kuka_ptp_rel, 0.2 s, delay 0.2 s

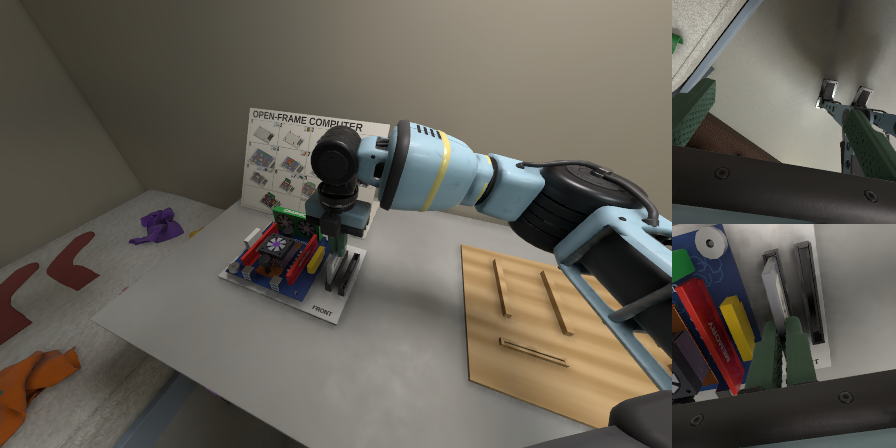R joints 122 21 -84 90 90 -96 100, 537 -73 91, -1 0 -100, -53 -85 0, 6. L joints 129 94 -89 124 -85 98 -150, 358 460 102, -1 0 -100, 0 -100 0, 110. Torso joints 336. Base. Camera 220 -14 444, 74 -13 -66, -17 -99 0

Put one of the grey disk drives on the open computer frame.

R: PTP_REL {A1 -0.47, A2 0.00, A3 -0.19, A4 -0.01, A5 -0.44, A6 0.37, A7 -0.04}
R: GRIP(0.0)
